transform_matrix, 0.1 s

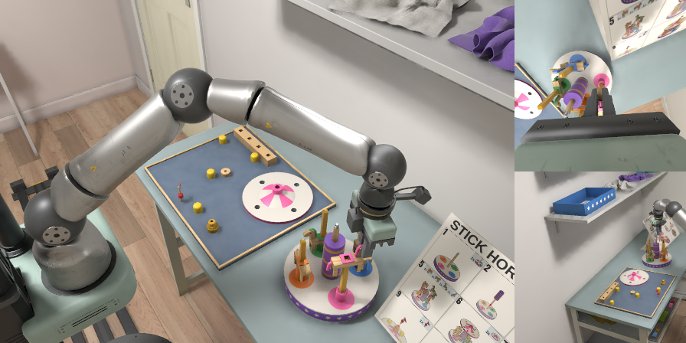R 538 -387 980, 0 0 -100, -40 -92 0, 7. Camera 55 -749 1708, 40 63 -67, 83 -56 -3
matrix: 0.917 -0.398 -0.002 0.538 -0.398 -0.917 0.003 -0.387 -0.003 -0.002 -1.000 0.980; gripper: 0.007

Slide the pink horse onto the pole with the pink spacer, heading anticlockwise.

matrix: 0.917 -0.399 -0.002 0.538 -0.399 -0.917 0.003 -0.388 -0.003 -0.002 -1.000 0.960; gripper: 0.000
